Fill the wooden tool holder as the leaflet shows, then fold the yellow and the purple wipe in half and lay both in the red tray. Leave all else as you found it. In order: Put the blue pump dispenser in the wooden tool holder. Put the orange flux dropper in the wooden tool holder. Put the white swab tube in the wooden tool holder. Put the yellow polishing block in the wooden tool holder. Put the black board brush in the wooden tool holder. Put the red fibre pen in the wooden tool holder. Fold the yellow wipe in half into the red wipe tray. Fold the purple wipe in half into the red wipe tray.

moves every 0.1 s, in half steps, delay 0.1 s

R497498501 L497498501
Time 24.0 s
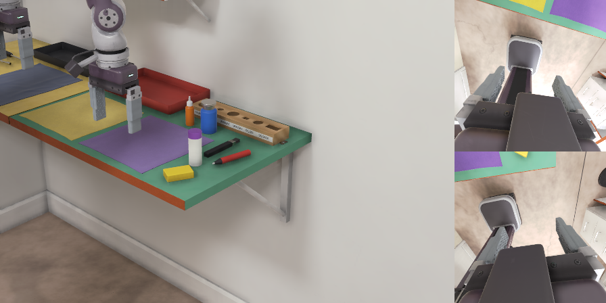C526 R446647576500600500579500438094e421525572 L379634634500600500578500438094e343517630

B504500499
B514501498
B529502495
L503502506 B542503493
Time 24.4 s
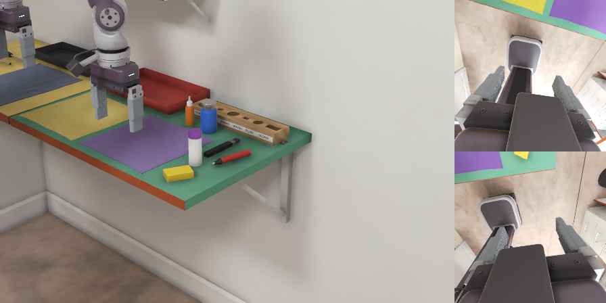C526 R447647578500600500579500438094e423525574 L380633636500600501578500437094e345517632

B552503492
B558504491
B560504490
B558504490
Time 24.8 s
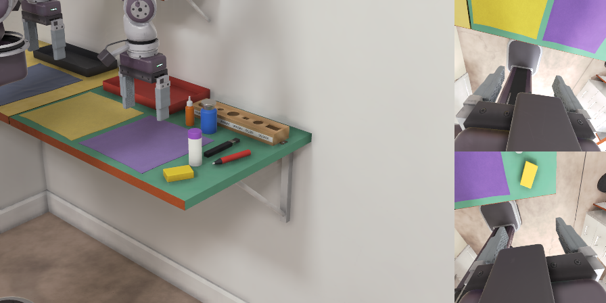C526 R461648594500600500577500436094e435525589 L396634654500600500576500436094e358517648

B552503491
B544503493
B533502495
B518501497
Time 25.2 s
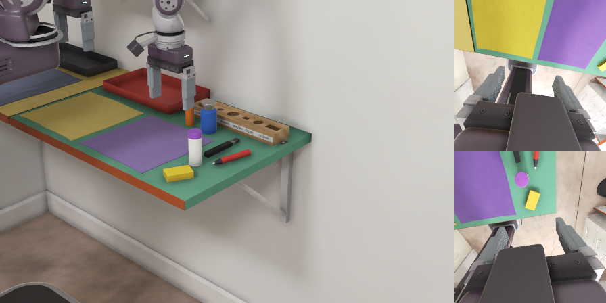C526 R473648608500600500575500434094e447525604 L410634670500600500575500434094e372517666

R494496495
hold
hold
hold
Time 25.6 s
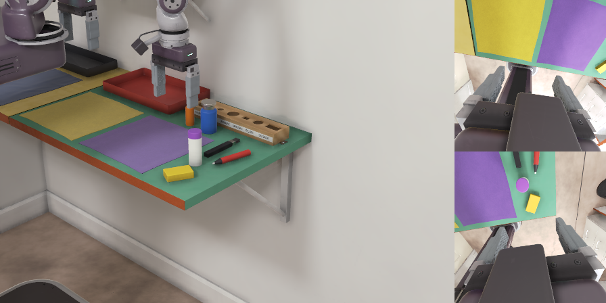C526 R474647609500600500575500434094e450525607 L411634671500600500575500433094e375517669

hold
hold
hold
hold
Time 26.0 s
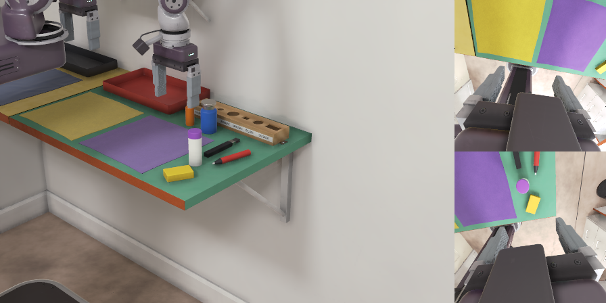C526 R475648610500600500575500434094e450525607 L411634672500600500575500433094e375517669

hold
hold
R502496521501496492500
R505496537502494486500
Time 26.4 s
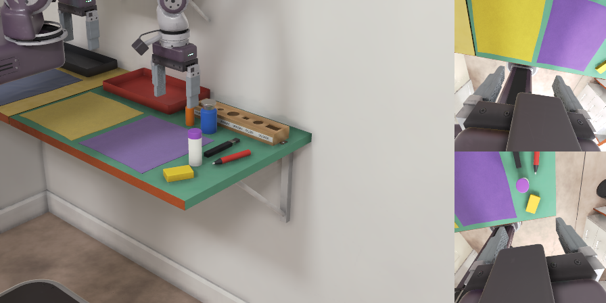C526 R475647610500600500575500434094e450525607 L411634671500600500575500433094e375517669

R504496530501496487500
Re485504504 Le502500501
R498498504501498498474
R504506530503494488500
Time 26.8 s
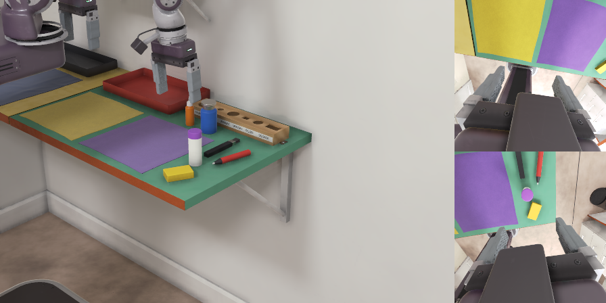C526 R476647615507600501577495436094e447525610 L411634671500600500575500433094e375517669

R512514567507492475500
R514524590512490468500
R513532602517490468500
R512536609524494471500
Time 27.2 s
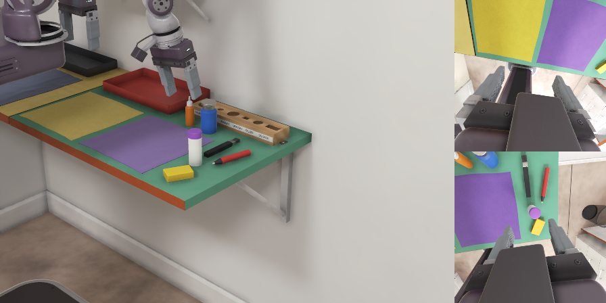C526 R479651629524597508579485440068e447528616 L411634671500600500575500433094e375517669

R511540602529496476500
R513540593535498481500
R512540586537502486500
R508540576539504491500
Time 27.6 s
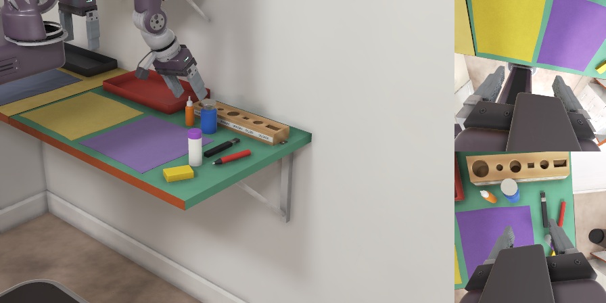C526 R482660650538588528577486438068e450539628 L411634671500600500575500433094e375517669

R508536565536506492500
R506534551530504496500
R505528537523502497500
R503518519
